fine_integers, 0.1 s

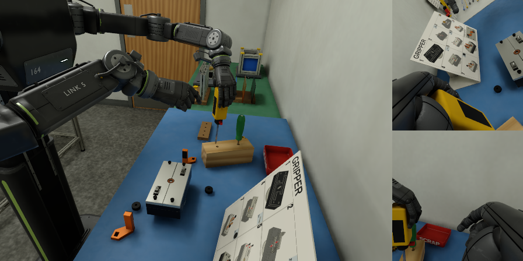R 538 -42 318, 19 61 -77, 98 -4 21, 44, tips 12 1 105, 13 78 105, 5 36 62, -8 34 55, -18 33 50. L 621 121 258, -1 0 -100, -37 93 0, 36, tips 14 -14 105, 17 -62 105, 3 -62 105, -10 -62 102, -23 -58 92. Base. Camera 653 -596 570, -13 85 -51, 99 16 3
53766,-4221,31831,-18769,-19316,-8707,4388,1238,55,10450,1274,7760,10548,496,3645,6203,-835,3396,5528,-1769,3270,4976,62131,12051,25838,5821,-30761,-31,3600,1356,-1369,10452,1724,-6231,10518,285,-6228,10506,-1039,-6235,10193,-2308,-5767,9170,0,0,0

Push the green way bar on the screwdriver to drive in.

53734,-4187,31836,-18760,-19321,-8708,4373,1223,61,10453,1275,7828,10552,497,3663,6133,-819,3376,5453,-1742,3275,4983,62263,12322,25495,5485,-30998,-284,2108,1488,-4751,9343,1700,-4418,10030,336,-5212,10202,-1016,-5936,10139,-2301,-5754,9168,-3,10,2
